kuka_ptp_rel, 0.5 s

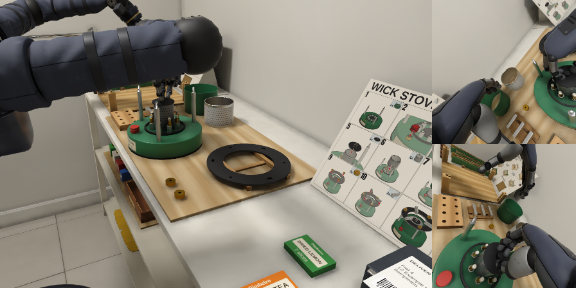R joints 98 21 -96 108 66 -57 54, 495 75 164, 2 5 -100, 73 68 5, 13, tips 14 32 125, 24 62 126, 6 59 126, -10 42 58, -21 41 53. L joints 103 63 -90 110 85 -64 24, 541 241 226, 0 0 -100, -90 43 0, 96, tips 15 23 118, 21 -116 118, 4 -116 119, -12 -117 116, -28 -113 96. Torso joints 635. Base. Camera 103 -832 479, 49 76 -43, 85 -53 2

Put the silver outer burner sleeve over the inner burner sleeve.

R: PTP_REL {A1 3.96, A2 7.38, A3 1.86, A4 3.57, A5 5.86, A6 -2.18, A7 -2.63}
R: GRIP(22.6)
R: SET_thumb({thumb_x 0.9, thumb_y -2.1, thumb_z 0.0})
R: SET_index({index_x -1.0, index_y 1.8, index_z 0.0})
R: SET_middle({middle_x 0.0, middle_y 5.2, middle_z 0.0})
R: SET_ring({ring_x 0.2, ring_y -1.7, ring_z 7.0})
R: SET_little({little_x 0.4, little_y -2.9, little_z 4.4})
L: PTP_REL {A1 -4.54, A2 -10.65, A3 -2.66, A4 -10.80, A5 -4.06, A6 5.69, A7 0.68}
L: SET_thumb({thumb_x 0.9, thumb_y -2.5, thumb_z 1.1})
L: SET_index({index_x -0.1, index_y 2.3, index_z 2.4})
L: SET_middle({middle_x 0.0, middle_y 0.0, middle_z 0.9})
SET_torso({t1 1.5})
